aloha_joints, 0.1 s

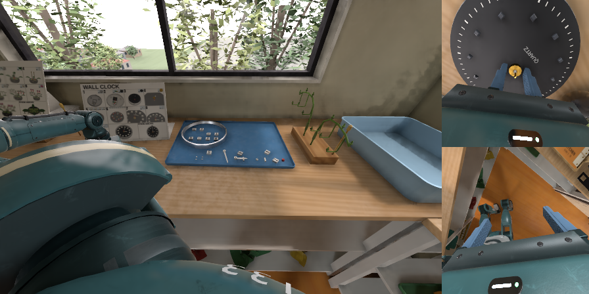R joints 153 58 -115 100 -53 114 -137, 349 -312 403, 0 0 -100, 0 -100 0, 110. L joints 81 126 -101 90 96 -71 -142, 98 680 45, 0 0 -100, -97 25 0, 34. Torso joints 328. Base. Head 45 38. Camera 90 61 489, 56 56 -62, 71 -71 0
[1.406, 2.207, -1.765, 1.578, 1.671, -1.242, -2.477, 0.31, 2.662, 1.014, -2.000, 1.740, -0.929, 1.989, -2.399, 1.00, 0.328, 0.000, 0.000, 0.000, 0.786, 0.664]

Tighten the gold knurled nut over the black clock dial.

[1.387, 2.204, -1.763, 1.578, 1.681, -1.230, -1.994, 0.31, 2.662, 1.013, -2.000, 1.740, -0.929, 1.989, -2.399, 1.00, 0.328, 0.000, 0.000, 0.000, 0.785, 0.664]
